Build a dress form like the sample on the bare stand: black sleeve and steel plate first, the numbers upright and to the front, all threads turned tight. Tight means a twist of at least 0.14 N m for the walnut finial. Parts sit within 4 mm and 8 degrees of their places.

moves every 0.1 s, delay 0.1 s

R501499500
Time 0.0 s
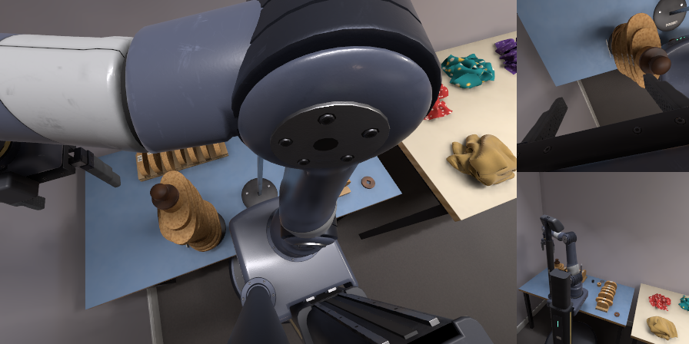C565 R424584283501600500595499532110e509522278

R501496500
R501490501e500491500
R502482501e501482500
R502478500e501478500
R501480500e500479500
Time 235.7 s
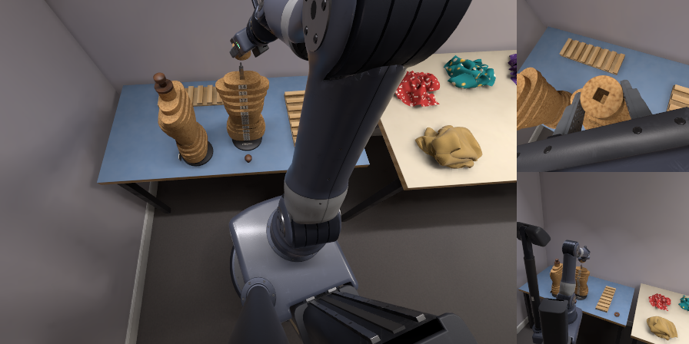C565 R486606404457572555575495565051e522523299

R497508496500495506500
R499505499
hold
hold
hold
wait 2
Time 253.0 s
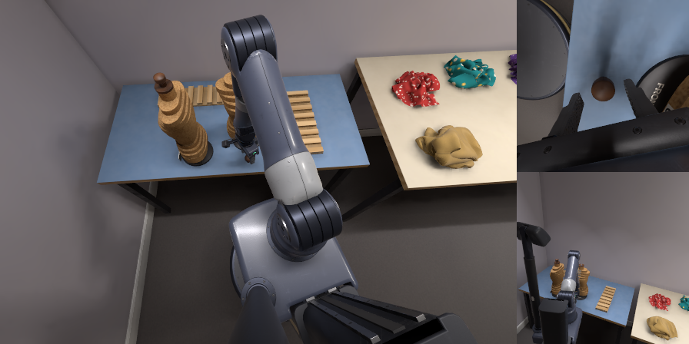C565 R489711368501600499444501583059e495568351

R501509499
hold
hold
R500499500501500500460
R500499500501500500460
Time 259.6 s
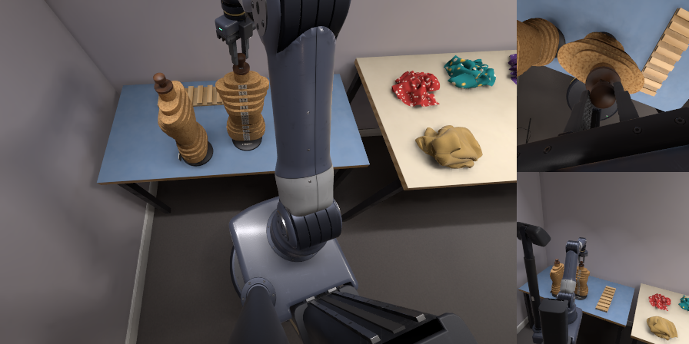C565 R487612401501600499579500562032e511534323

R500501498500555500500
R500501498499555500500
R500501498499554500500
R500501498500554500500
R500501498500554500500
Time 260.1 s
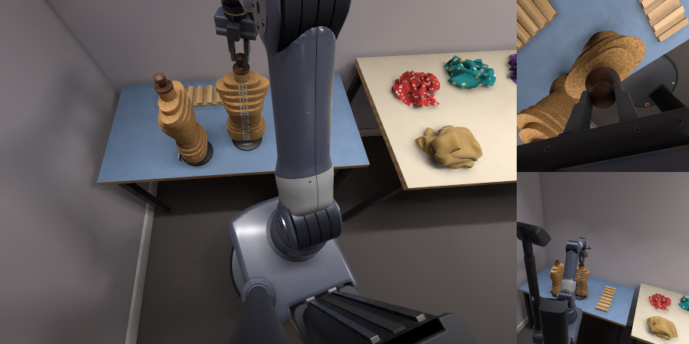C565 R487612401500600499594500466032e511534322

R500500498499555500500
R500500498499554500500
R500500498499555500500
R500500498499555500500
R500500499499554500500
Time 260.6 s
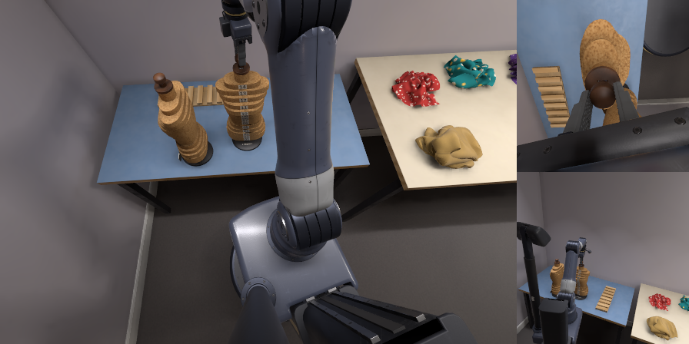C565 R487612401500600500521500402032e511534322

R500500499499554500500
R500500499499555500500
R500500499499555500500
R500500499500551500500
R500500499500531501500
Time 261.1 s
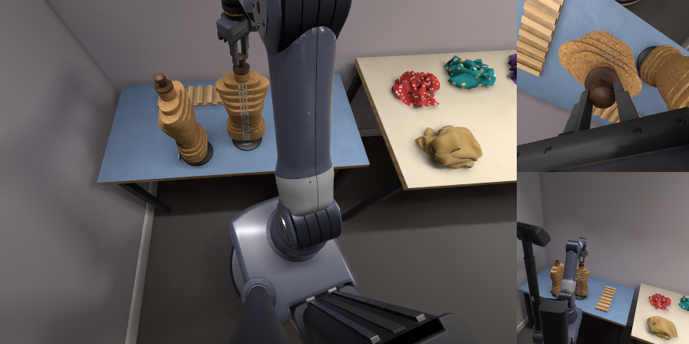C565 R487612401500600500429500430032e511533322

hold
R500500499500502500500
hold
hold
R500500499500500501510
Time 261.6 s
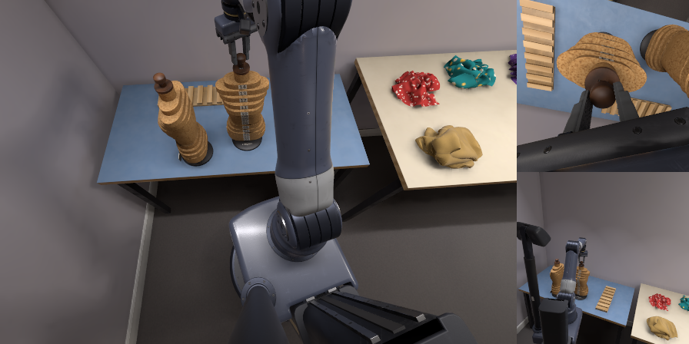C565 R487612401500600500417500445032e511533322

hold
hold
hold
R501499499500496500500
R501499499500477500500
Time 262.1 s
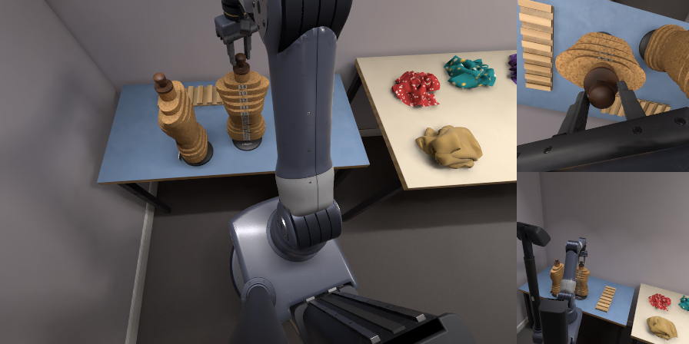C565 R487612401500600500417500444042e512533322

R501499499500457500500
R501500500500447500500
R501500500500446500500
R501499499500445500500
R501499499500445500500
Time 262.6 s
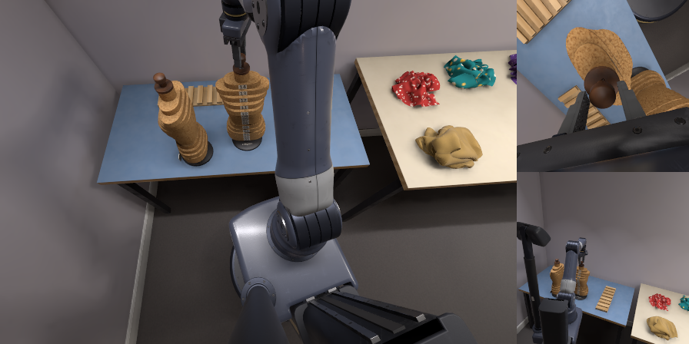C565 R487613401500600499486499401042e511534322

R500499499500446501500
R500500499500446501500
R501500499500445500500
R501499499500445500500
R501499499500446500500
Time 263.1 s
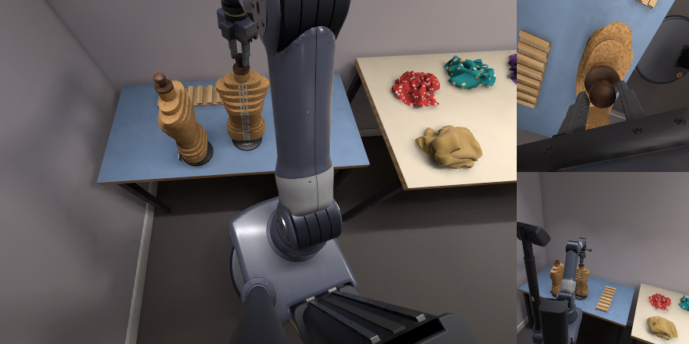C565 R487612401500600499578499437042e511534323

R501499499500446500500
R501500499500446501500
R501500499500446501500
R501499499500446500500
R501499500501445500500
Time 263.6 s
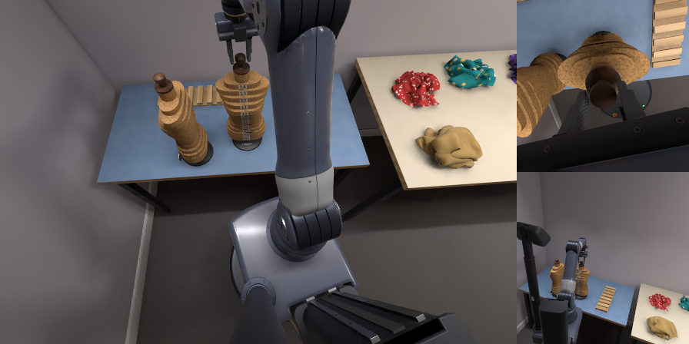C565 R487613401500600499594500533042e511534323

R501499500500446500500
R501499499500446500500
R500499499500445500500
R500500499500445501500
R501500500500445501500
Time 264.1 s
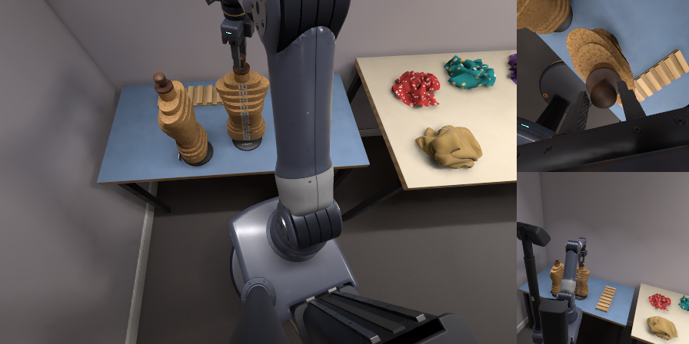C565 R487612401501600499522501598042e511534322

R501500499501445500500
R501499499501446500500
R501499499500445500500
R501499500500445500500
R500499500500445500500
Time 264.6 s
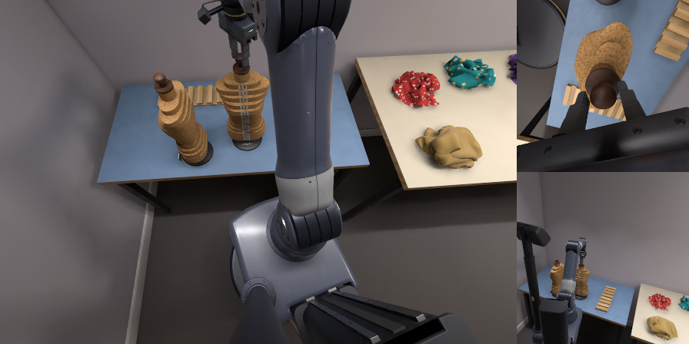C565 R487613401501600500427501569042e511534322

R500499499500446501500
R501499499500450501500
R501499499501469500500
R501499499501489500500
hold
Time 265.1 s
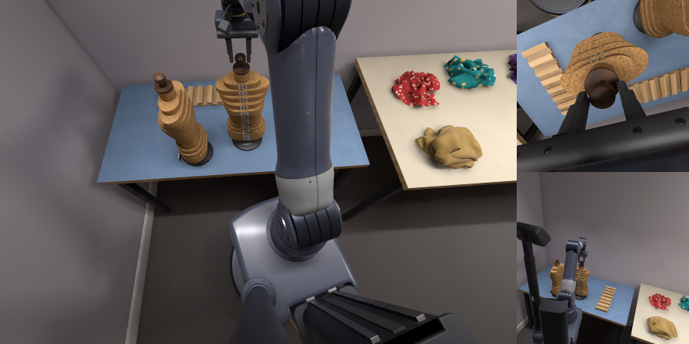C565 R487612401500600500400500497042e511533322

R501500499500500500460
R501500499500500500460
R501499499500500500460
R500499499
R500499499500504500500
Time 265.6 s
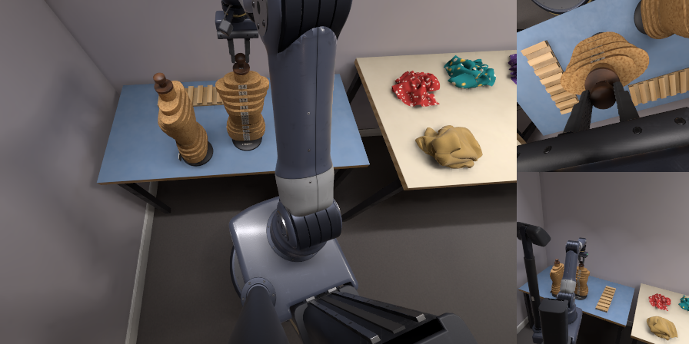C565 R487612401500600500400500496032e511533322

R500499499500523500500
R500499499500543500500
R500499499500553500500
R500499499500554500500
R500499499500554500500
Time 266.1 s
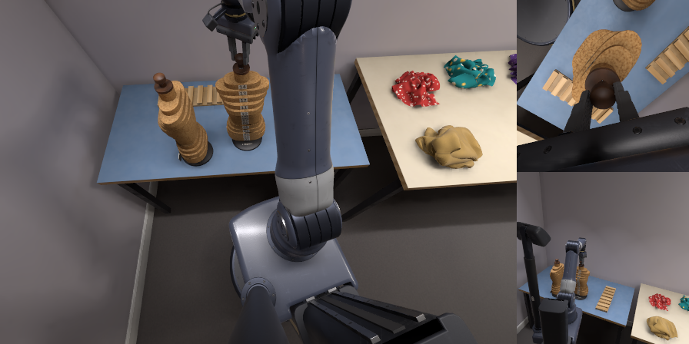C565 R487613401501600500417500556032e511533322

R501499499500555500500
R501499499500555500500
R501499499500554500500
R501499499499555500500
R501499499499555500500
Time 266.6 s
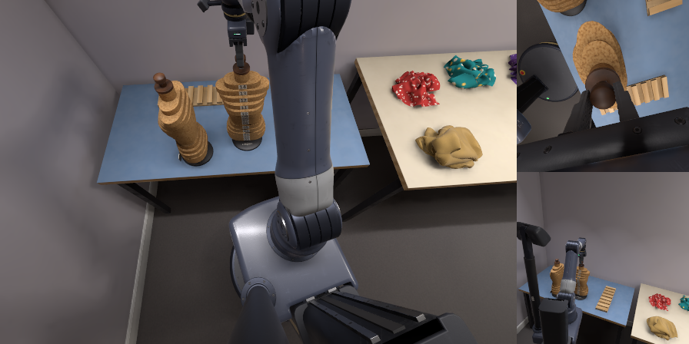C565 R487613401501600500505500600032e511533322

R501499499500555500500
R501499498500555500500
R501499498500554500500
R500499498499555500500
R500499498499556500500
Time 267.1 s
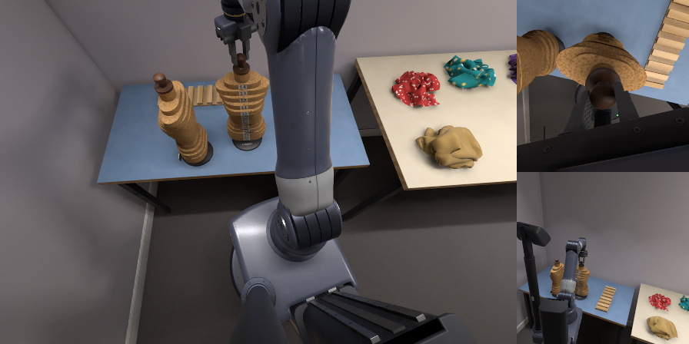C565 R487613401501600500588499548032e511534322

R500499498500555500500
R500499498500555500500
R500499498500555500500
R500499498500555500500
R500499498500554500500
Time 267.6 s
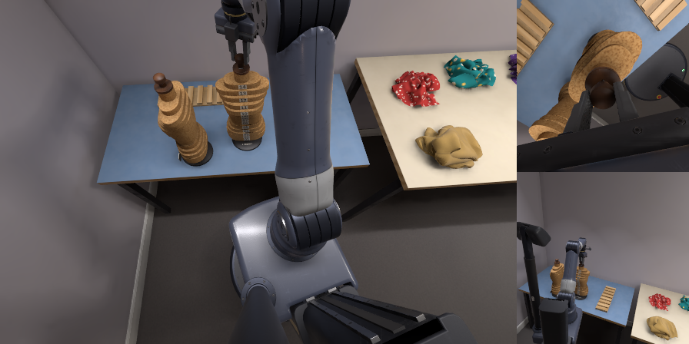C565 R487613401500600499586499450032e511534323

R500499498500555500500
R500498498500554500500
R499498498500554500500
R499498498500555500500
R499498499500555500500
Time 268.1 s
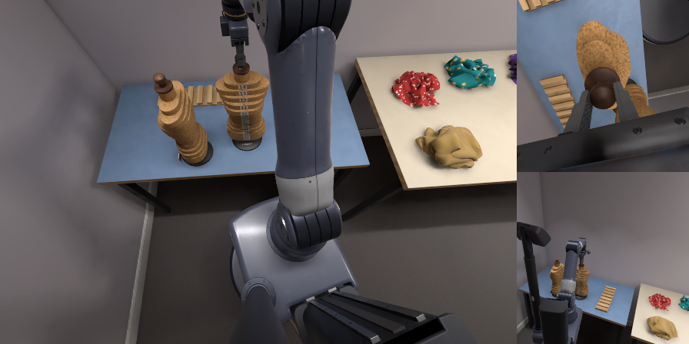C565 R487613401500600499502499400032e511534322

R499498499500554500500
R499498499500554500500
R499498499500550500500
R499498499500532500500
R500498499500511501500
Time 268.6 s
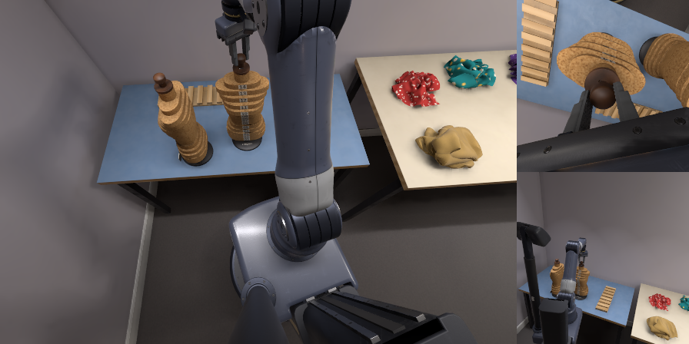C565 R487613401500600500418500443032e511534322

R500498499500502501500
hold
hold
R499498499500500500510
hold
hold
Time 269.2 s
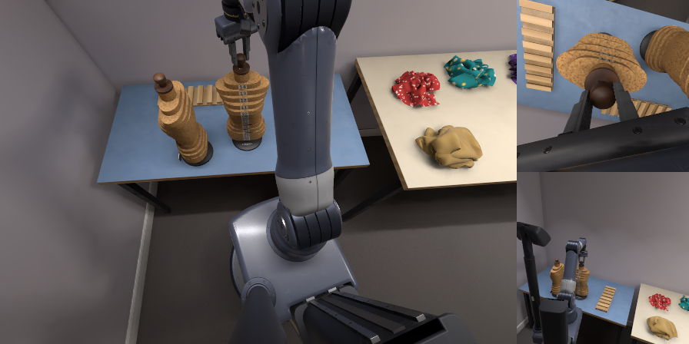C565 R487613401500600499417500445032e511534322

hold
R502500499500496501500
R502500499500477501500
R501499500500457500500
R500499500500447500500
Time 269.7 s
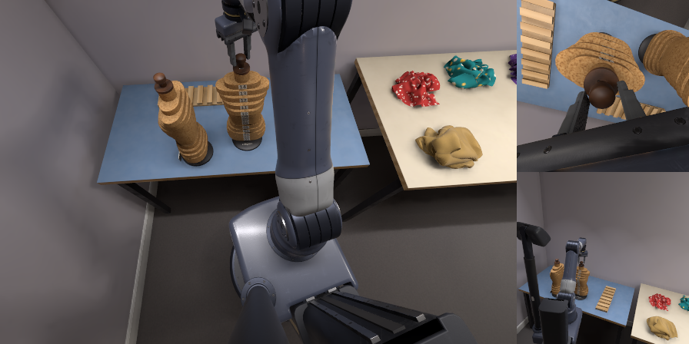C565 R487612401499600499425499434042e512533322

R500500499500445500500
R501500499501445500500
R501499499500446501500
R501499499500447501500
R501500499500446500500
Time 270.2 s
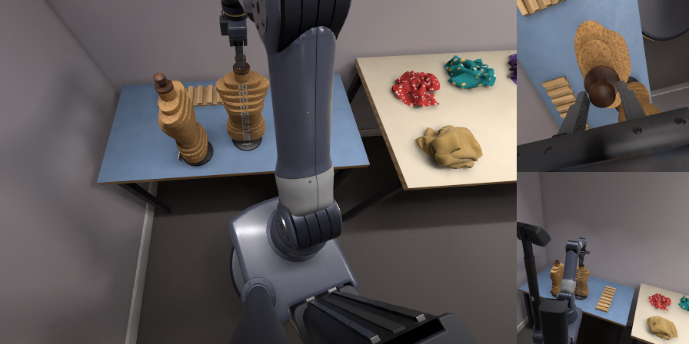C565 R487612401500600499517499401042e511534323

R501499499500446500500
R501499499500446500500
R501499499500446500500
R501499499500445501500
R501500499500446501500
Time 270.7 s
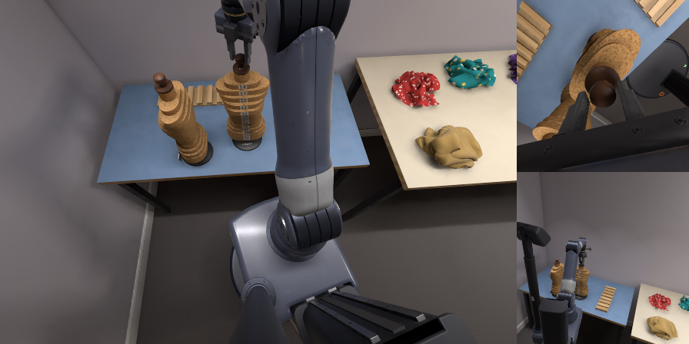C565 R487612401501600499596499472042e511534323

R501500499500445500500
R501499499501446500500
R501499500500445500500
R501499500500446500500
R500500500500445500500
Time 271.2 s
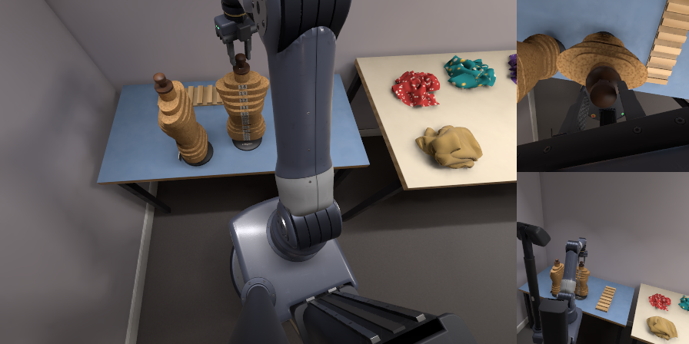C565 R487612401501600499580500559042e511534323

R500499499500446500500
R501499499500445501500
R501499499500445501500
R501500499501446500500
R500499499501446500500
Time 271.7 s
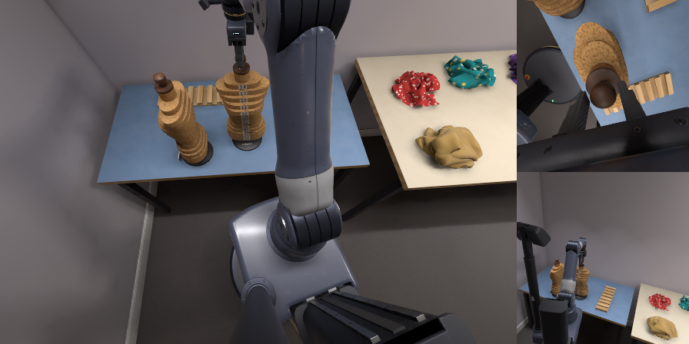C565 R487612401500600499481501598042e511534322

R501499499500445500500
R501499499500446500500
R501500500500446500500
R501499499500446501500
R501499499500449501500
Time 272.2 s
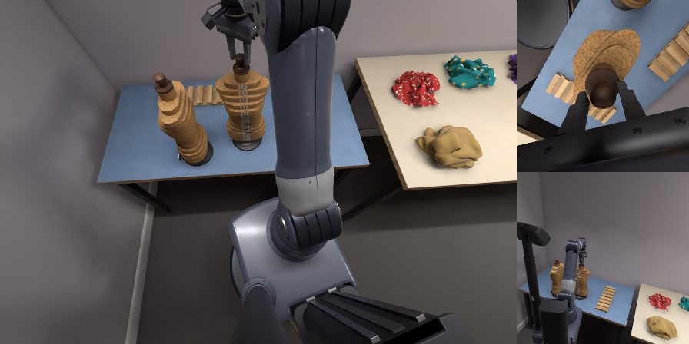C565 R487612401501600500410501544042e511534322

R501499499501468500500
hold
R500499499500498500500
R500499499500500500460
R501500500500501500460
